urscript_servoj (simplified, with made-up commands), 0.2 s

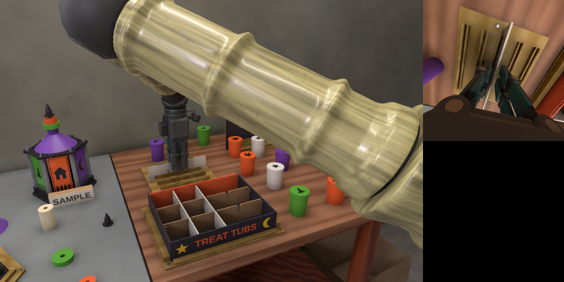R joints 115 2 -62 92 63 -63 59, 648 -691 849, 0 1 -100, -64 77 1, 18. Torso joints 535. Base. Camera 288 124 1302, 27 -87 -40, -96 -29 -1
servoj([2.0105, 0.0315, -1.0735, 1.6140, 1.1010, -1.1042, 1.0320])
rq_move(214)
set_torso([0.535])
set_base([0.000, 0.000, 0.0000])

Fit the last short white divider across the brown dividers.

servoj([2.0009, 0.0290, -1.0800, 1.6128, 1.1132, -1.1086, 1.0273])
set_base([0.000, 0.000, -0.0003])
